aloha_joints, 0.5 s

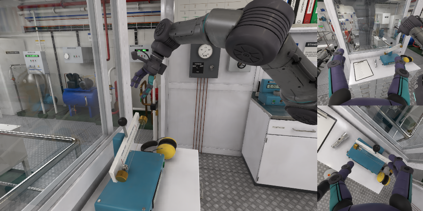R joints 127 7 -89 83 78 -72 -1, 303 -508 420, 41 -28 -87, -9 -96 27, 61, tips 0 -35 97, 8 37 98, -8 37 98. L joints 146 85 77 139 -61 -27 92, 255 112 538, 53 -84 -7, -84 -53 -10, 83, tips 0 50 96, 8 -49 97, -8 -49 97. Torso joints 553. Camera 525 -69 532, -52 -79 -31, -83 55 0
[2.554, 1.481, 1.337, 2.431, -1.068, -0.471, 1.611, 1.00, 0.000, 0.050, 0.096, 0.008, -0.049, 0.097, -0.008, -0.049, 0.097, 2.220, 0.120, -1.546, 1.444, 1.356, -1.262, -0.016, 0.73, 0.000, -0.035, 0.097, 0.008, 0.037, 0.098, -0.008, 0.037, 0.098, 0.553]

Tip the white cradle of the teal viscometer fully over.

[2.554, 1.482, 1.337, 2.431, -1.067, -0.471, 1.610, 1.00, 0.000, 0.050, 0.096, 0.008, -0.049, 0.097, -0.008, -0.049, 0.097, 2.001, 0.148, -1.542, 1.290, 1.319, -1.149, 0.459, 0.61, 0.000, -0.029, 0.097, 0.008, 0.031, 0.097, -0.008, 0.031, 0.097, 0.553]
